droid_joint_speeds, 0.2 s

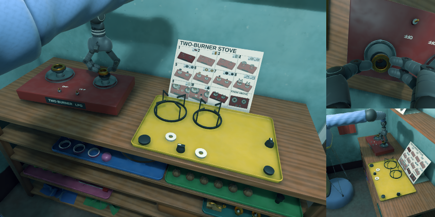R joints 98 14 -112 83 -71 10 53, 837 13 144, -1 0 -100, -29 96 0, 39, tips 0 -32 159, 15 30 160, -15 30 160. Torso joints 750. Base. Camera 13 -562 677, 75 23 -61, 33 -94 5

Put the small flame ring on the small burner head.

[-0.06, 0.00, -0.02, -0.06, 0.04, -0.03, -0.05, 0.84, 0.000, 0.000, 0.000, 0.000, 0.000, 0.000, 0.000, 0.000, 0.000, 0.000, 0.000, 0.000, 0.00]
